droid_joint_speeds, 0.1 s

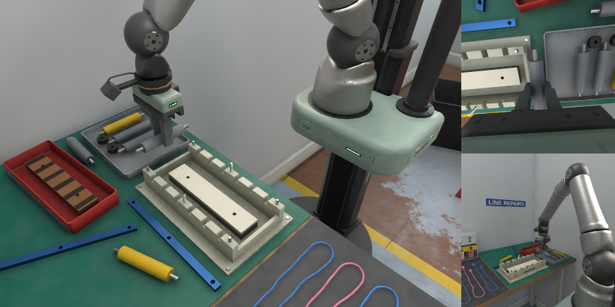R joints 26 25 9 111 -5 44 -14, 487 -151 84, 1 0 -100, 1 -100 0, 23. Torso joints 461. Base. Camera 786 392 539, -52 -57 -64, -73 68 -1

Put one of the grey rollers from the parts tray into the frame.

[-0.48, -0.16, 0.09, 0.17, -0.01, 0.00, 0.59, 1.00, -0.004, 0.000, 0.000, 0.00]
